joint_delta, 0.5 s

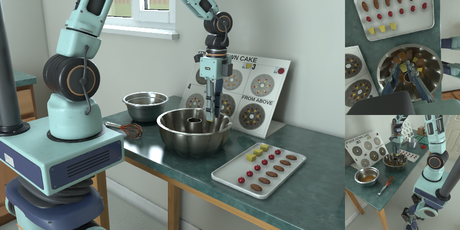R joints 6 20 -16 113 7 48 60, 437 -151 130, 0 0 -100, -100 -6 0, 23. Torso joints 380. Base. Camera -386 -697 473, 71 62 -34, 66 -75 0

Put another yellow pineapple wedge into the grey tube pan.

R514564514520529417481498 B500500500
